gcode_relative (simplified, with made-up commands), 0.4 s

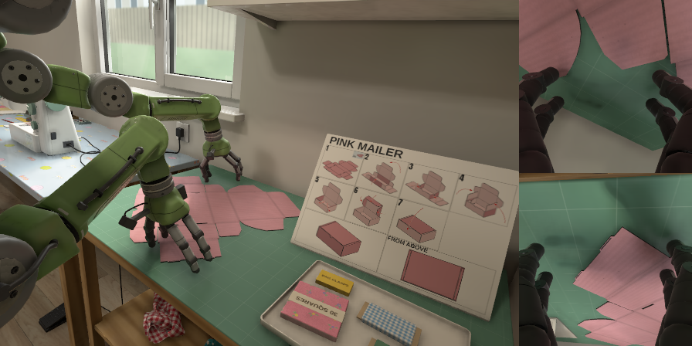R 355 -118 28, 24 -7 -97, -2 100 -8, 126, tips 18 -74 147, 18 74 147, -18 74 147, -18 -74 147. L 738 137 34, 29 -5 -95, -49 85 -20, 100, tips 18 58 146, 18 -58 147, -18 -58 147, -18 58 147. Base. Camera 8 -584 417, 75 57 -33, 63 -77 9

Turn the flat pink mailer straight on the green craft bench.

T1 G91 G1 X3.2 Y-2.4 Z-4.9
T2 G91 G1 X-5.8 Y-1.6 Z-4.4 A0.0 B0.0 C0.0 S100.0
